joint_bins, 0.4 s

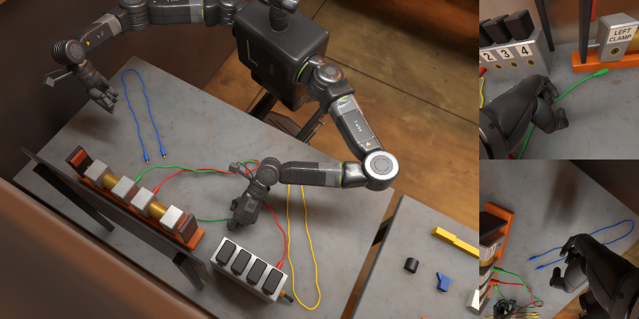R joints 100 39 -74 62 -72 101 -66, 588 -201 983, -11 87 -47, -2 -48 -88, 15, tips 18 26 106, 17 68 108, 6 43 74, -10 40 66, -21 39 60. L joints 103 70 -106 121 -137 60 -70, 525 285 848, 25 -34 -91, -82 -57 -1, 15, tips 17 -26 106, 18 -68 108, 6 -44 75, -10 -41 66, -22 -39 60. Torso joints 197. Base. Camera 748 528 1943, -32 -30 -90, -72 69 2

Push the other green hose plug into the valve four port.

128 128 128 128 128 128 128 39 128 128 128 128 128 128 128 128 128 128 128 128 128 128 128 133 117 122 124 132 117 120 40 128 128 128 127 128 127 128 128 128 128 128 128 128 128 128 128 128 128 128
